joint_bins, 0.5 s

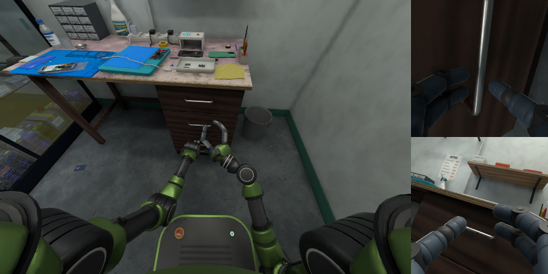R joints -15 -16 134 69 -45 -5, 499 -17 570, 82 33 48, 12 -91 41, 30, tips 0 -23 146, 12 23 146, -12 23 147. L joints -17 16 72 -3 -73 13, 686 66 156, 82 -8 -56, -56 5 -83, 22, tips 0 19 146, 12 -20 147, -12 -19 147. Torso joints 107. Base. Head 1 52. Camera 107 1 995, 62 1 -79, 1 -100 0

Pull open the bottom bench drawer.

128 128 128 128 128 128 61 128 128 128 128 128 128 128 128 128 128 131 121 128 132 128 4 128 121 128 128 134 128 128 134 128 128 128 128 128 128 128
